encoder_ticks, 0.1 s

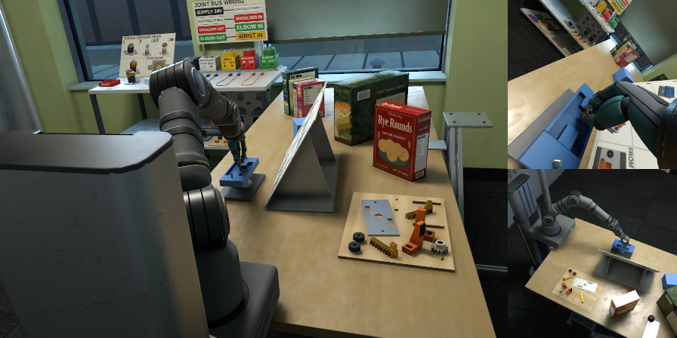R joints -29 44 -22 81 16 20 5, 635 135 99, 2 3 -100, 100 1 3, 4, tips 13 30 104, 18 49 105, 3 45 106. Torso joints 470. Base. Camera -437 -282 586, 86 30 -41, 29 -95 -9
1718,2545,1801,2971,2225,2276,2105,4,13,30,104,18,49,105,3,45,106,470,0,0,2048

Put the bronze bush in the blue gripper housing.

1721,2552,1806,2974,2227,2266,2103,0,13,35,103,18,47,105,4,42,104,470,0,0,2048
